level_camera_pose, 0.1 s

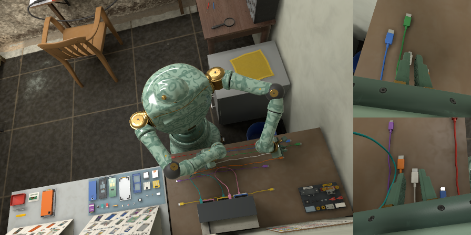R -149 1532 310, -61 77 -22, -34 -1 94, 25. L 353 1533 387, 64 76 9, 14 0 -99, 10. Base. Camera 1577, -17 91 38, 98 18 0
R463883328439577478466499594025 L588883347564576509514500401010 B500500500

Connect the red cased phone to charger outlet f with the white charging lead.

R463886328440577478465499594025 L585886347564576510516500401010
